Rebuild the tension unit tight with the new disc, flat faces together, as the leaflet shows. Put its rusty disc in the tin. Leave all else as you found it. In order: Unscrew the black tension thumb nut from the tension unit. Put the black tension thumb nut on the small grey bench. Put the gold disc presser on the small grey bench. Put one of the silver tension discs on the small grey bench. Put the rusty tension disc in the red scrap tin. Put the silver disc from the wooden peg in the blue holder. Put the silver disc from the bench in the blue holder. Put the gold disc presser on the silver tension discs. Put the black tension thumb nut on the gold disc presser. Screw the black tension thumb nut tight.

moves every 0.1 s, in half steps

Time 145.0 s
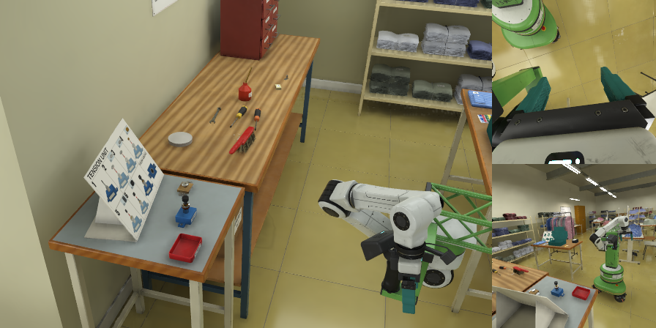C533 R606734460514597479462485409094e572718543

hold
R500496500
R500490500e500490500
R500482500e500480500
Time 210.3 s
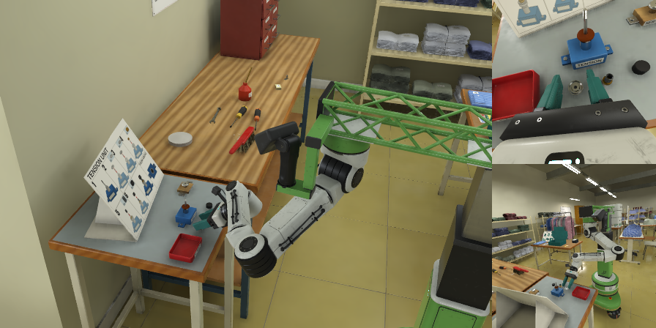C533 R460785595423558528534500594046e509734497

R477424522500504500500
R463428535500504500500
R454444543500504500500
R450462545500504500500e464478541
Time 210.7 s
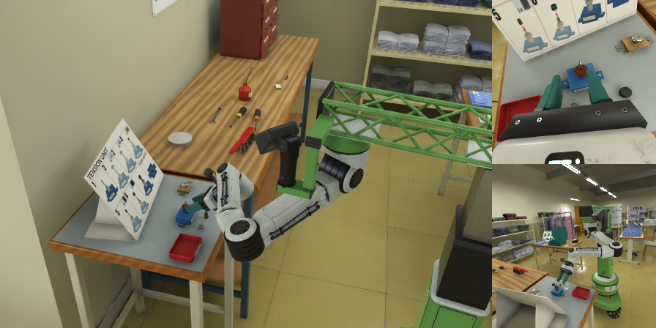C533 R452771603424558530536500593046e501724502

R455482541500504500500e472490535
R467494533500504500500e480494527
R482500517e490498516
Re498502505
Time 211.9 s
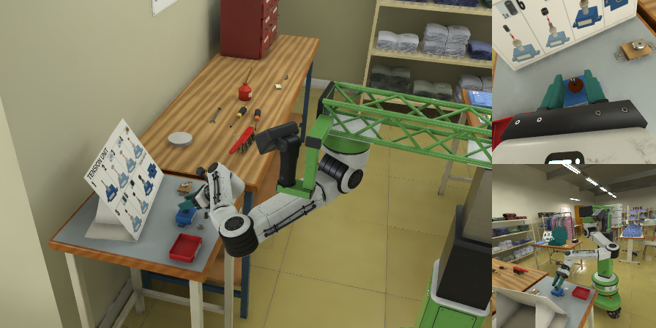C533 R446776608425558531538500592039e497725508

R500504500
hold
hold
R502500499500500500481
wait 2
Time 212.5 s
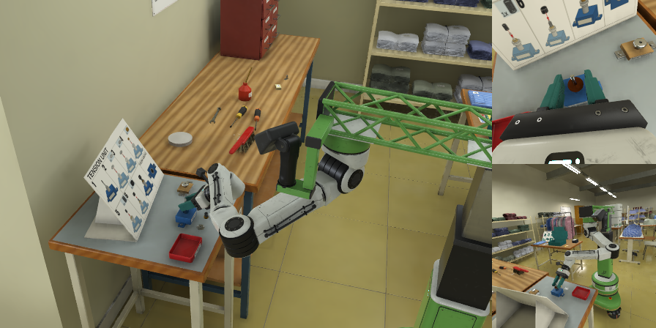C533 R447776608425558531538500592039e498726508

hold
hold
hold
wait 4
R500490500
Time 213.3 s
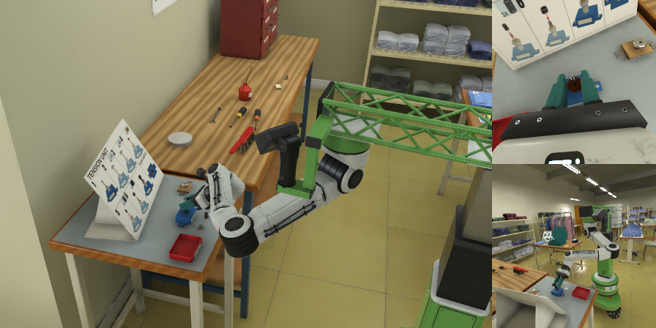C533 R447776608425558531538500592028e498726508

R501480502
R501466502
R500456500
R500452500
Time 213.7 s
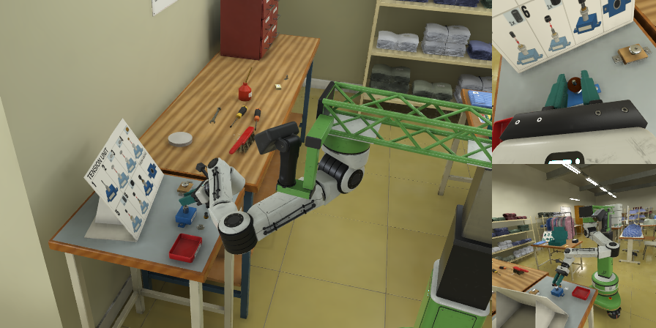C533 R447771608425558531538500593028e496722508

R499454494
R502466466500494500500
R502480433499486498500
R503494406498482496500
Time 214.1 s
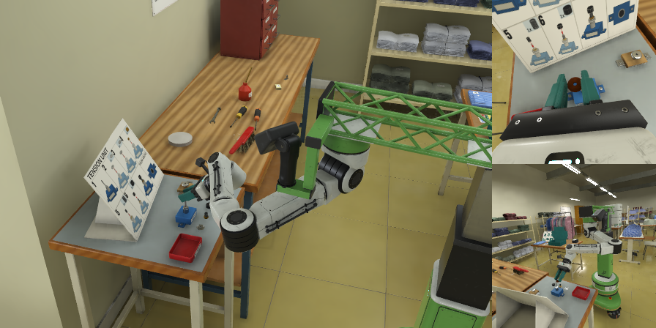C533 R447763601424559527534500594028e498717503

R504504395498482496500
R506514389498482496500e564502429
R505520392499482498500
R505530401501482497500
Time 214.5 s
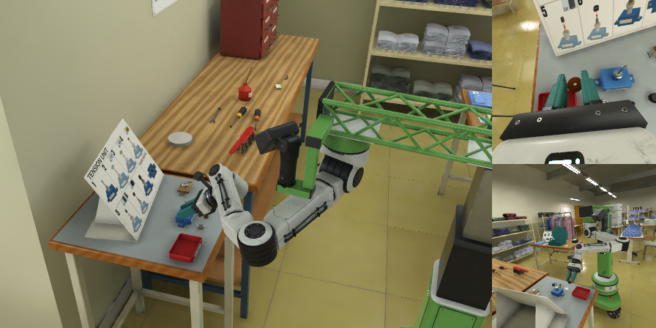C533 R447764581423561518523500597028e511716488

R504536414500482496500
R502540437498482496500
R502538462498484496500
R501524482499490498500
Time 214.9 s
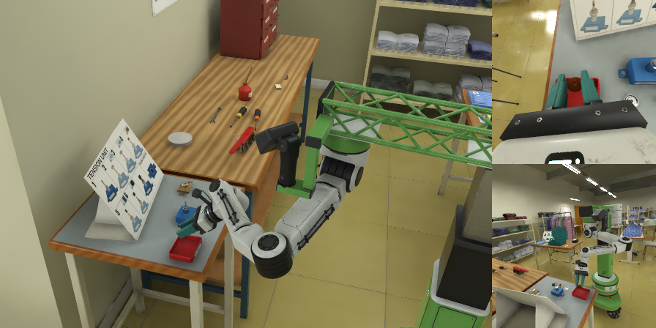C533 R448772565422562508510500599028e519720482

hold
R500500500
hold
R500502500
R500522500
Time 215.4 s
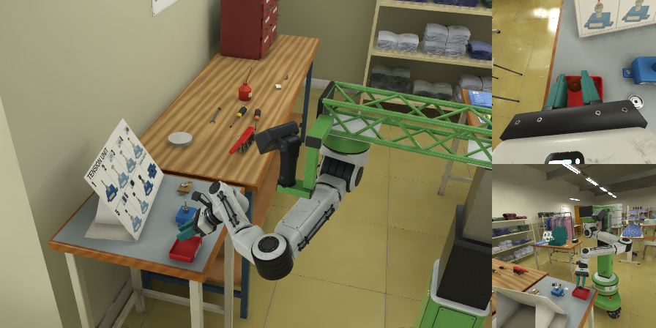C533 R448774564422563506507500600028e519721482

R500546500
R503558501
R503556501
R500538500
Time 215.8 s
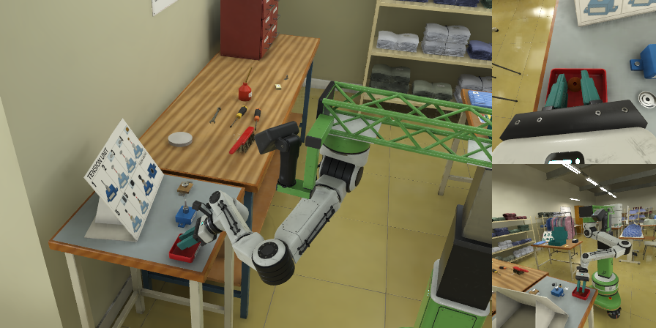C533 R448785564422563506507500600028e520727484

R500520500500498500512
hold
hold
hold
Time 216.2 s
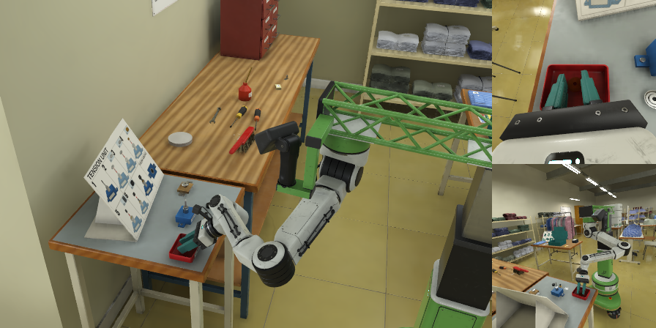C533 R448788564422563505506500600031e520729484

hold
hold
hold
hold
R501466511500508500506e497480495
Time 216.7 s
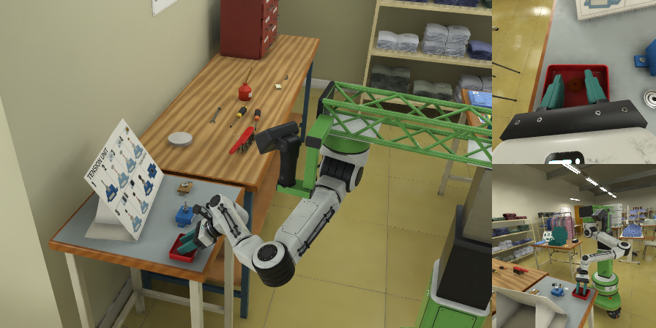C533 R448787564422563506507500600040e520729484

R498430523501514502500
R496416544502516504500
R494422569501516502500
R492436587501516502500
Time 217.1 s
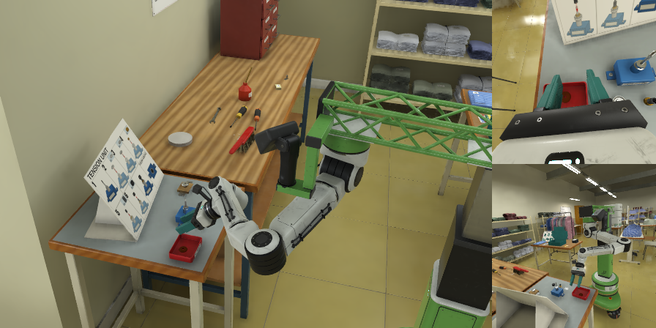C533 R447771575423561515519499598046e515719486

R491448599500516504500
R492462605502516504500
R491472608502516504500e440502570
R491480610502516504500e444508574
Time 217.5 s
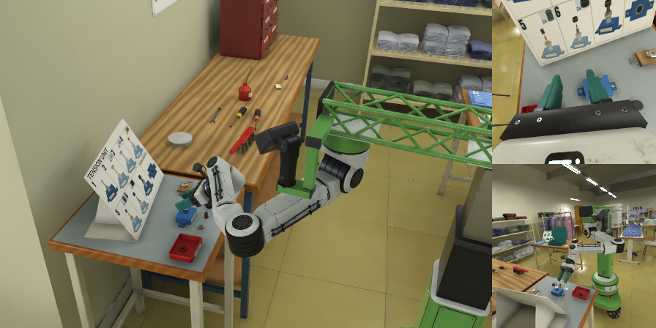C533 R445763598423559525530499595046e501717499

R491486610502514504500
R491494610502516504500
R490500612502516504500
R492504612502516504500
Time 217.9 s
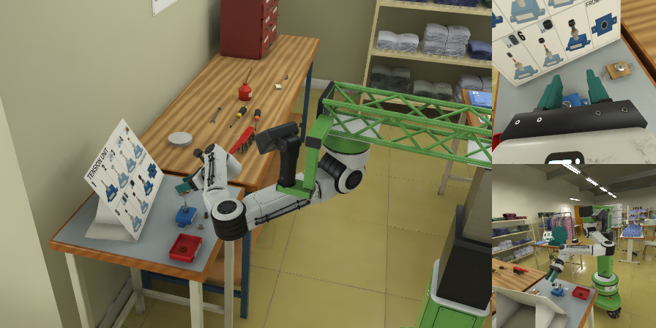C533 R444762618425558532539499592046e491718516

R492510612501516502500
R493518609501516502500
R492526607502516504500
R494534596502516504500
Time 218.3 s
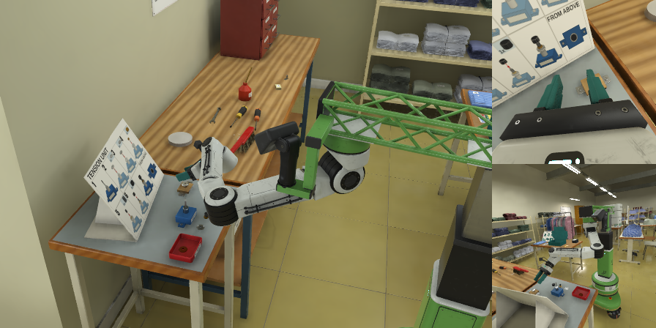C533 R442767645429556542551500586046e485721535

R494540582502516504500
R498544558502516504500
R500542533502516504500
R500526513
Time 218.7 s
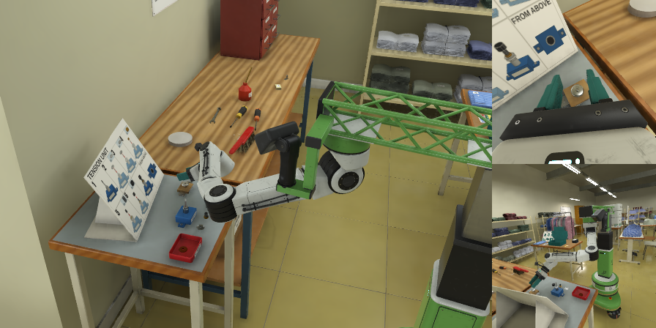C533 R441776656433554550560500580046e485725544

hold
hold
hold
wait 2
R499498498
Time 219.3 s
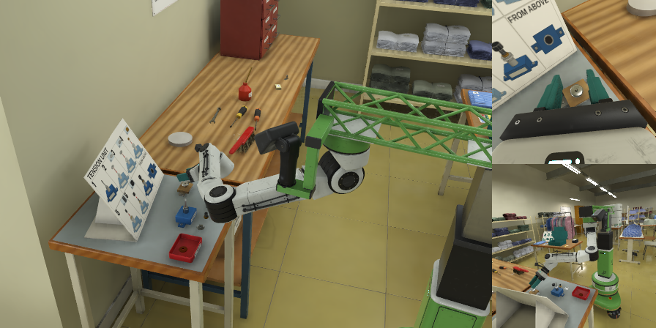C533 R441776656433554551560500580046e485726545

hold
hold
hold
R502512499500502500493
R502524499
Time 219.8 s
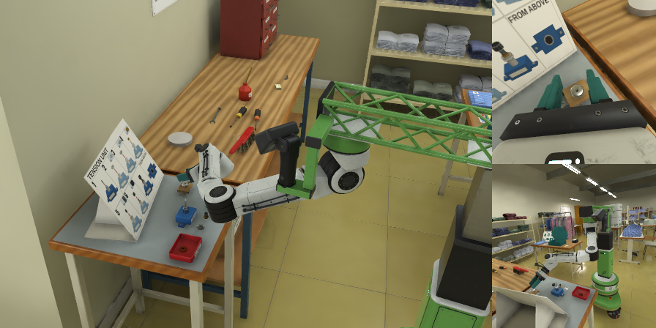C533 R441776656433554551560500580046e485726544

R501530497500500500500
R502530499
R502522499
R500512500
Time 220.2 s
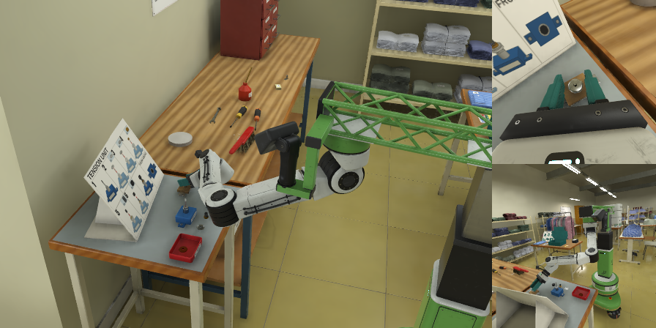C533 R441783655433554551561500579039e486730545

R499504498
hold
hold
R500500500500500500481
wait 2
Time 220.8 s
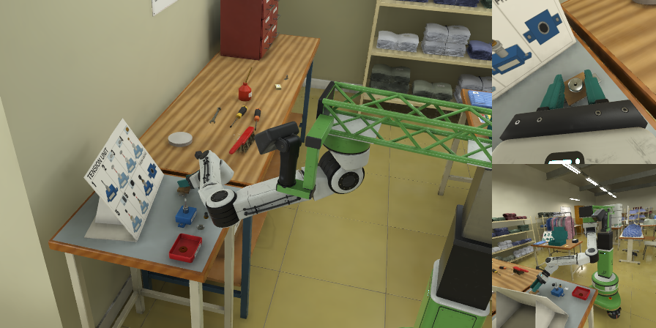C533 R441784655433554551561500580039e486730544

hold
hold
hold
hold
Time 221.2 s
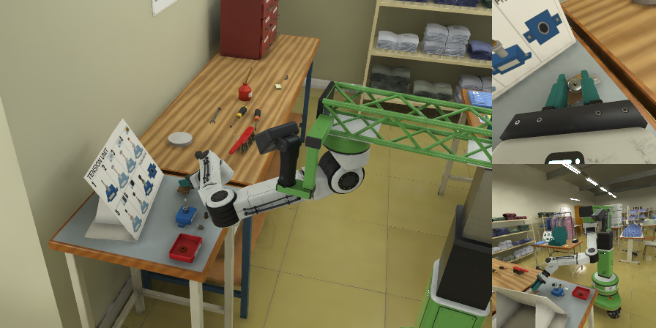C533 R441784655433554551561500580028e486730544

hold
hold
R502500499500500500490
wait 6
R500486500
R501472497
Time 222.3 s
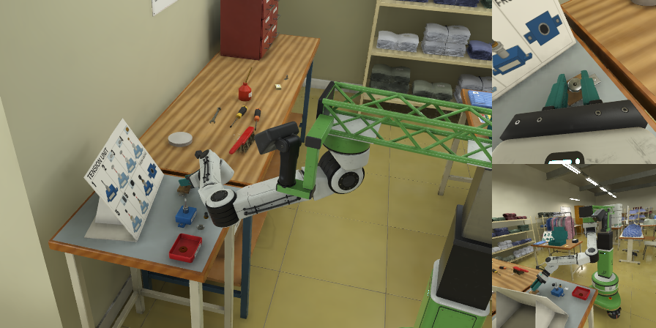C533 R441783655433554551561500580027e486730544

R502458477500494500500
R506452455500490500500
R507452435500490500500
R508456421500488500500
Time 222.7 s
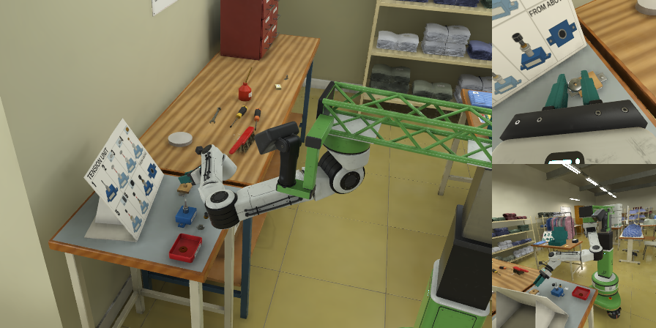C533 R443772644430554547555500583027e486725537

R509462414500488500500e516488431
R511468414500488500500
R510472412500488500500
R510474412500488500500
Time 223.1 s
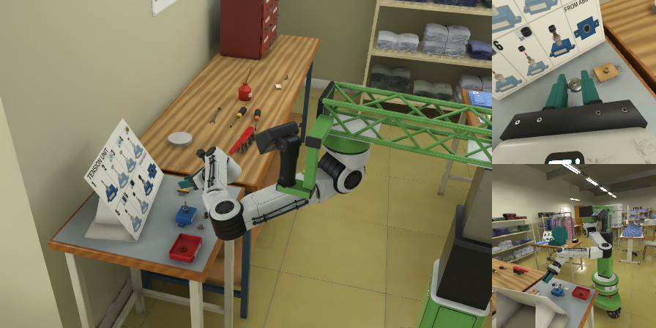C533 R445766626426554541548500588027e490722521

R511478414498488501500
R511486420498488501500
R509496434500488500500
R506506451500490500500
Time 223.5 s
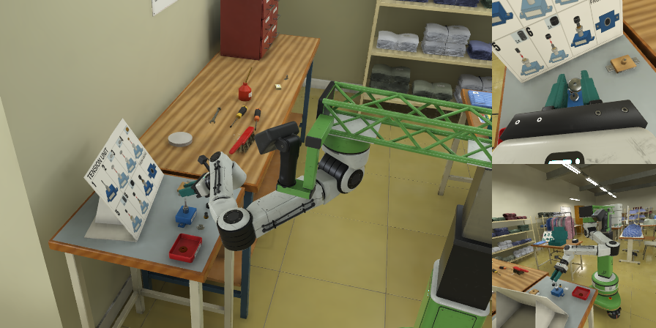C533 R447763610423554534540500592027e496720508

R502510475500494500500
R500510491
R499508498
hold
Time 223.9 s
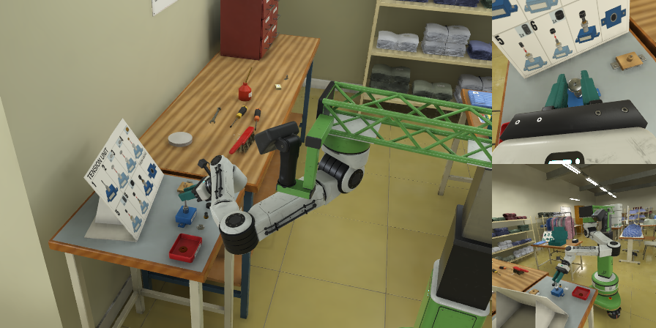C533 R446765608422554533539500592027e497721506

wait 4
R501498502
hold
hold
R502500499
hold
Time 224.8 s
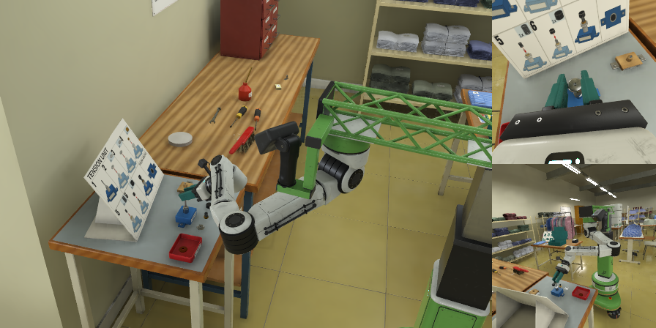C533 R447765608422554533539500592027e497721506

hold
R500502500
R500506500
R500506500
R500506500
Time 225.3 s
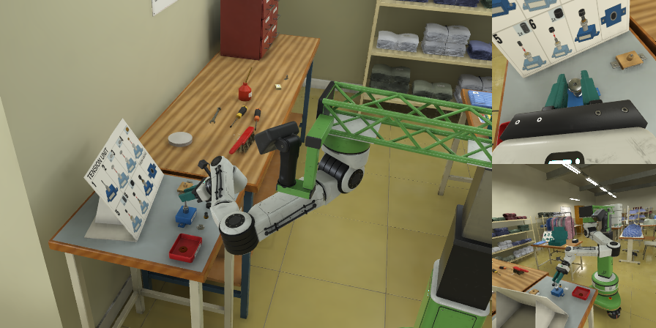C533 R447766608422554533539500592027e497722506

hold
hold
hold
R501514502
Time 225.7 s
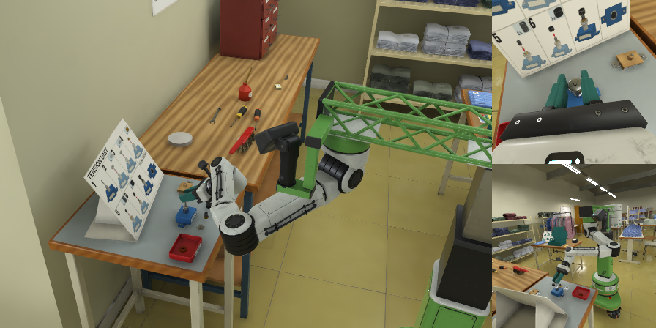C533 R447767608422554533539500592027e497722506

R501530502
R500538500
R502536499
R502526499
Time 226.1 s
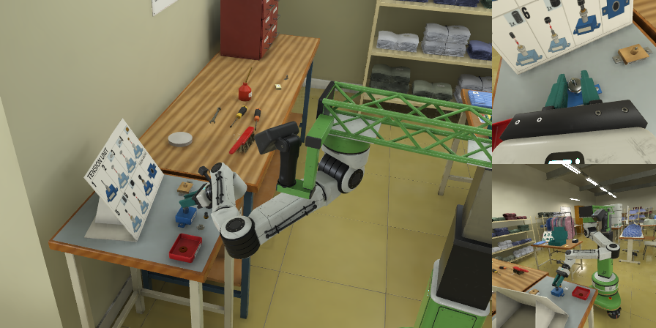C533 R447774608422554533539500592027e498727507

R500512500500500500519
R500504500
hold
hold
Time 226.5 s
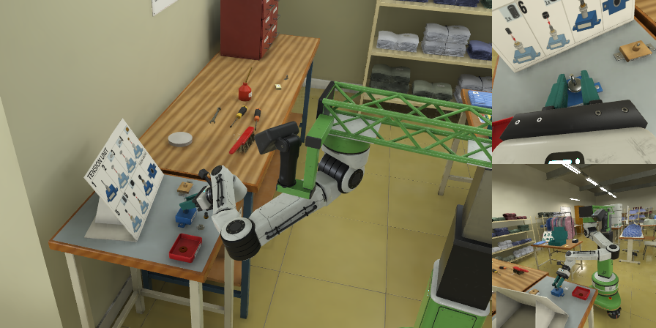C533 R447776608422554533539500592027e499728507

hold
hold
hold
hold
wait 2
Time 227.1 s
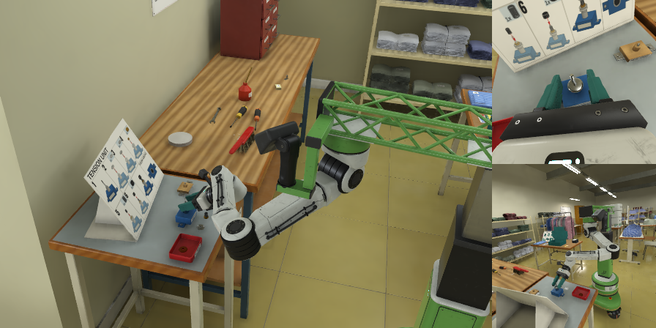C533 R447776608422554533539500592046e499728507

R511466490498498496500e500484491
R525440477497496495500e502466479
R546456457497496495500
R562498443497496495500
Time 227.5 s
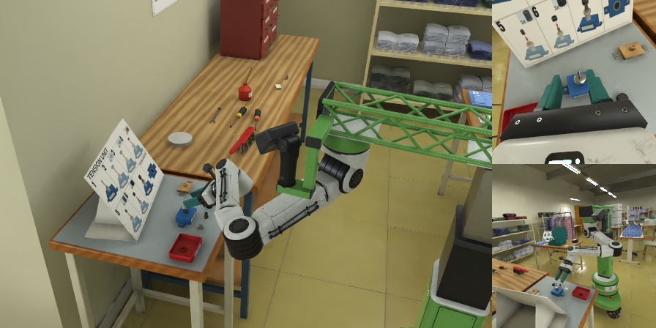C533 R454768602423557530537500593046e500723503

R554540446497496495500
R537568465497496495500
R520572482497496495500
R509558491498496496500
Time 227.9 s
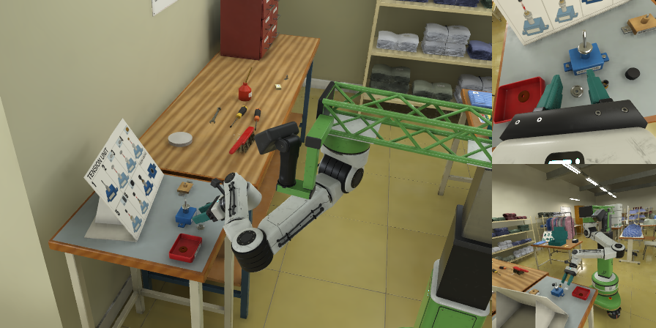C533 R460779595425560527534500594046e507728497

R503534497
R502512499499498498500
hold
hold
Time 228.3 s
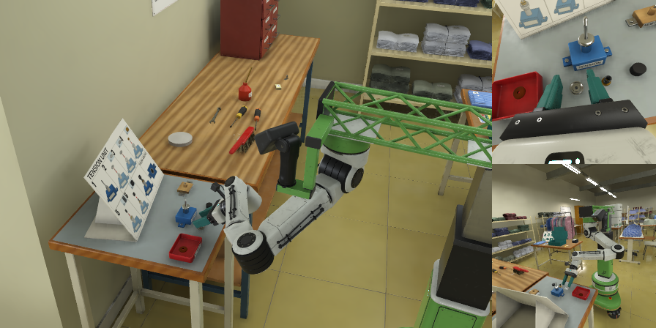C533 R461784595425561526533500594046e507731497

R500516500500500500492
R500530500
R500526500e511522499
R502514499e508514498
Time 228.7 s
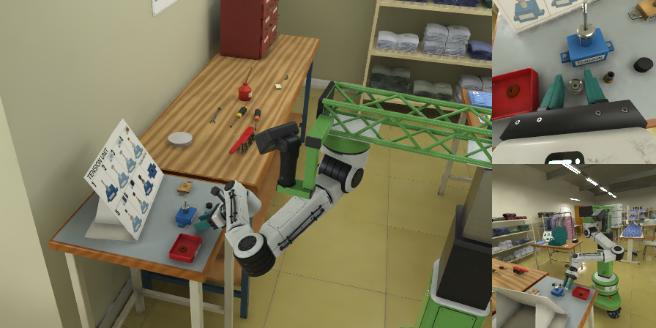C533 R461788595425561526533500594038e508733498

hold
R500502500
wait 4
R500498500500500500481
hold
hold
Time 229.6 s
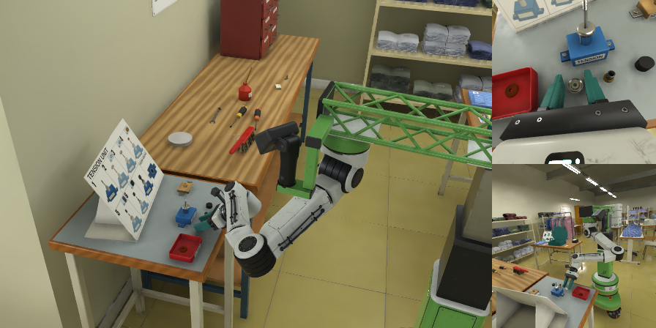C533 R461789595425561526533500594038e509734498

hold
hold
hold
hold
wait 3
